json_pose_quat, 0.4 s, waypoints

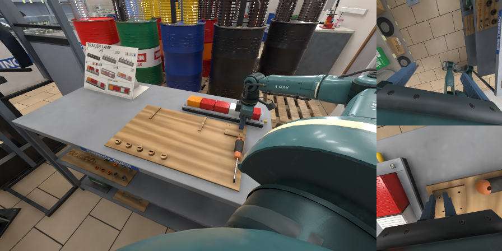R 336 -583 34, 0 -1 -100, -49 87 0, 20. L 401 361 356, 0 -1 -100, 0 -100 1, 110. Base. Head -40 40. Camera 94 -55 476, 58 -49 -65, -64 -77 0
{"right": {"position": [0.336, -0.583, 0.034], "rotation": [0.001, 0.256, -0.967, 0.003], "gripper": 0.020}, "left": {"position": [0.401, 0.361, 0.356], "rotation": [0.007, 1.000, -0.002, 0.000], "gripper": 0.110}, "base": [0.000, 0.000, 0.000], "head": [-0.700, 0.702]}

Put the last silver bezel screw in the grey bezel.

{"right": {"position": [0.336, -0.584, 0.032], "gripper": 0.000}, "left": {"position": [0.400, 0.361, 0.356]}, "head": [-0.699, 0.702]}
